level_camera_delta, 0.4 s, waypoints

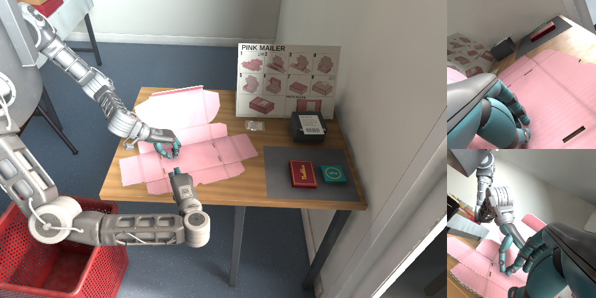R -133 796 649, -22 70 68, -21 -71 67, 30, tips 15 24 124, 24 69 125, 6 69 126, -10 40 66. L -173 843 826, 21 98 5, -94 21 -26, 3, tips 14 -39 123, 21 -57 125, 4 -58 125, -12 -58 122. Base. Camera 861, 2 70 72, 100 -2 0

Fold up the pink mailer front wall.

R498532519501499500501t500500500i500500500m500500500r501500501 L496519501501500501520t505520504i500500501m500500500
